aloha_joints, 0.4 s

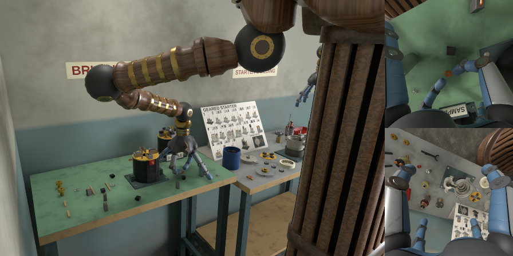R joints 107 67 -77 121 75 -112 -56, 390 -636 1060, 0 0 -100, 44 90 0, 195, tips 0 -110 179, 109 0 179, 0 109 179, -109 0 179. L joints 48 78 -120 117 64 -70 9, 519 172 808, 0 0 -100, -36 93 1, 28, tips 0 24 163, 144 0 160, 0 -23 162, -146 0 157. Torso joints 388. Base. Camera -393 791 1373, 77 -56 -31, -58 -81 3
[0.835, 1.355, -2.098, 2.044, 1.113, -1.227, 0.151, 0.14, 0.000, 0.024, 0.163, 0.144, 0.000, 0.160, 0.000, -0.023, 0.162, -0.146, 0.000, 0.157, 1.866, 1.166, -1.344, 2.105, 1.313, -1.956, -0.969, 1.00, 0.000, -0.110, 0.179, 0.109, 0.000, 0.179, 0.000, 0.109, 0.179, -0.109, 0.000, 0.179, 0.388, 0.000, 0.000, 0.000]

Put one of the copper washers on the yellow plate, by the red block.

[0.835, 1.342, -2.109, 2.033, 1.096, -1.218, 0.149, 0.09, 0.000, 0.017, 0.163, 0.146, 0.000, 0.158, 0.000, -0.019, 0.162, -0.146, 0.000, 0.157, 1.867, 1.165, -1.344, 2.105, 1.313, -1.956, -0.970, 1.00, 0.000, -0.110, 0.179, 0.109, 0.000, 0.179, 0.000, 0.109, 0.179, -0.109, 0.000, 0.179, 0.388, 0.000, 0.000, 0.000]
